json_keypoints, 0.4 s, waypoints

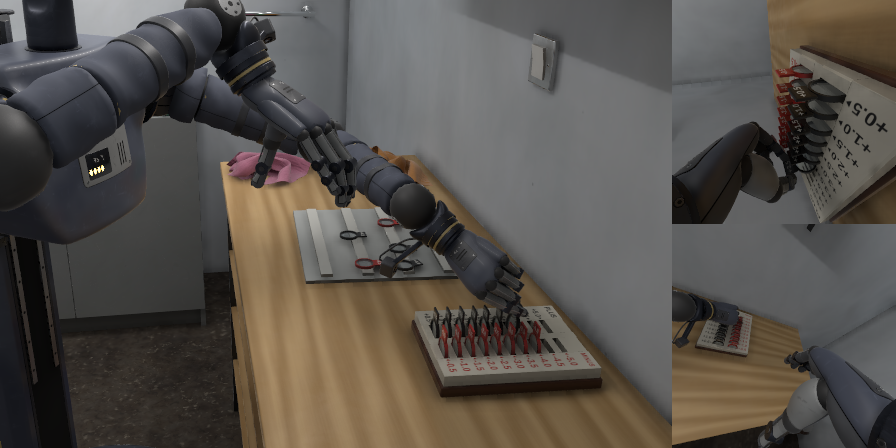R 495 -119 314, 0 0 -100, 100 0 0, 96, tips 15 -12 123, 21 106 124, 4 106 125, -13 107 122, -28 104 102. L 760 116 75, 74 33 -59, -42 91 -2, 9, tips 15 -30 124, 15 -63 125, 7 -45 65, -10 -42 58, -22 -41 52. Base. Camera 803 -914 627, -29 87 -39, 95 32 3
{"right": {"points": [495.4, -119.1, 433.8, 437.3, -119.1, 313.8, 553.3, -119.1, 313.8], "thumb": [14.9, -12.0, 123.1], "index": [21.1, 105.6, 124.2], "middle": [4.0, 106.3, 125.3], "ring": [-12.5, 106.7, 121.6], "little": [-28.1, 104.4, 102.2]}, "left": {"points": [671.0, 76.6, 145.5, 753.6, 129.7, 74.9, 766.0, 103.3, 75.6], "thumb": [14.9, -29.6, 124.0], "index": [15.4, -62.9, 125.4], "middle": [6.9, -44.9, 64.6], "ring": [-10.2, -41.7, 57.5], "little": [-21.8, -41.2, 52.1]}, "base": [0.0, 0.0, 0.000]}

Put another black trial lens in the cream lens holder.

{"right": {"points": [495.3, -118.4, 433.8, 437.3, -118.4, 313.8, 553.3, -118.4, 313.8]}, "left": {"points": [663.8, 73.3, 143.3, 744.5, 128.6, 71.7, 759.1, 96.9, 72.2], "thumb": [14.8, -25.6, 124.3], "index": [15.2, -66.9, 125.6], "middle": [6.9, -45.0, 64.6], "ring": [-10.5, -41.5, 57.5], "little": [-21.0, -39.9, 53.2]}}
